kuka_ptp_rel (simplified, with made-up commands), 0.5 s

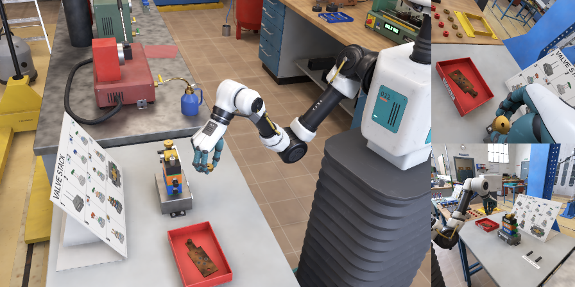R joints 25 11 122 23 -107 -5, 482 -237 1019, 0 0 -100, 95 31 0, 23, tips 16 28 124, 23 65 125, 6 68 125, -10 42 57, -22 41 51. Torso joints 382. Base. Camera 906 539 1725, -41 -71 -58, -88 48 2

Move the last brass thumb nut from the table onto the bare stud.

PTP_REL {A1 7.95, A2 1.52, A3 -8.55, A4 -8.12, A5 0.43, A6 8.38}
GRIP(8.5)
SET_ring({ring_x 0.1, ring_y 1.1, ring_z -1.1})
